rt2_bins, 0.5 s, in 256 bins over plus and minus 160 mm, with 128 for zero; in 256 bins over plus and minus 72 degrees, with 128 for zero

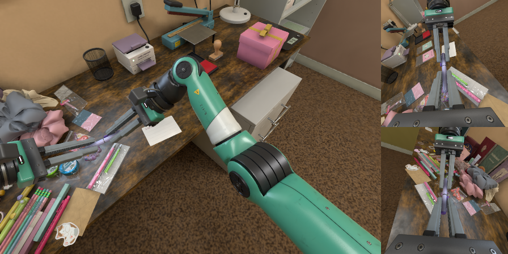R 569 -9 82, 18 82 -54, 95 0 32, 13. L 569 50 83, 18 -82 -55, -95 0 -32, 11. Base. Camera 260 -39 466, 48 -31 -82, -54 -84 0

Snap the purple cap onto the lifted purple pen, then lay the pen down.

0 127 138 128 130 128 129 255 128 119 129 126 128 128 255 128 128 128
